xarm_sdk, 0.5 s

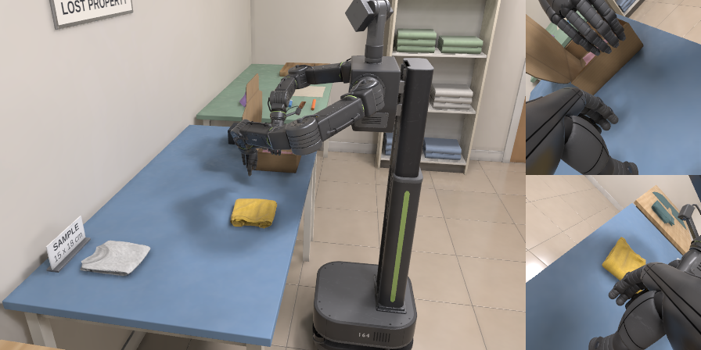R 389 49 148, -1 -4 -100, 1 100 -4, 49, tips 12 9 104, 17 70 105, 3 70 105, -11 71 102, -23 73 91. L 475 185 112, 4 6 -100, 1 100 6, 49, tips 12 -9 105, 17 -70 106, 3 -71 105, -10 -71 102, -23 -73 92. Base. Camera 154 1710 821, 16 -89 -42, -98 -17 -1
right.set_servo_cartesian([388.6, 49.0, 147.7, -177.6, -0.4, 179.6])
right.set_gripper_position(517)
right.move_thumb(12.4, 8.6, 104.5)
right.move_index(17.3, 70.1, 105.3)
right.move_middle(3.4, 70.3, 105.4)
right.move_ring(-10.6, 71.3, 102.5)
right.move_little(-23.5, 72.8, 91.4)
left.set_servo_cartesian([475.3, 184.8, 112.3, 176.5, 2.1, 179.4])
left.set_gripper_position(520)
left.move_thumb(12.4, -8.5, 104.6)
left.move_index(17.5, -70.4, 105.5)
left.move_middle(3.3, -70.5, 105.4)
left.move_ring(-10.1, -71.2, 101.9)
left.move_little(-23.1, -72.6, 91.5)
base.move(0.0, 0.0, 0.0)

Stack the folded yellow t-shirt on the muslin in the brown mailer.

right.set_servo_cartesian([393.2, 155.3, 115.6, -182.8, -0.1, 179.7])
right.set_gripper_position(521)
right.move_thumb(12.5, 8.6, 104.5)
right.move_index(17.3, 70.3, 105.3)
right.move_middle(3.4, 70.9, 105.4)
right.move_ring(-10.6, 71.2, 102.4)
right.move_little(-23.5, 73.6, 91.5)
left.set_servo_cartesian([480.6, 228.0, 88.7, 174.8, 0.8, 179.4])
left.set_gripper_position(519)
left.move_thumb(12.5, -8.5, 104.8)
left.move_index(17.5, -70.0, 105.5)
left.move_middle(3.4, -70.5, 105.4)
left.move_ring(-10.1, -71.3, 101.9)
left.move_little(-23.2, -73.5, 91.6)
base.move(-0.1, 0.0, 0.0)
